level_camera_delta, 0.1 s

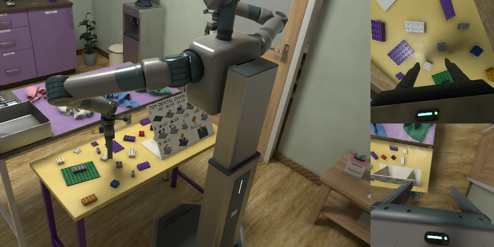R 230 668 1892, 0 100 0, 72 0 69, 128. L -288 1061 1346, -1 100 0, 29 0 -96, 84. Base. Camera 1134, 5 54 84, 100 -9 0

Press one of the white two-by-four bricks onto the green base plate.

R500500500500500500500 L558504542501512499500 B500500500
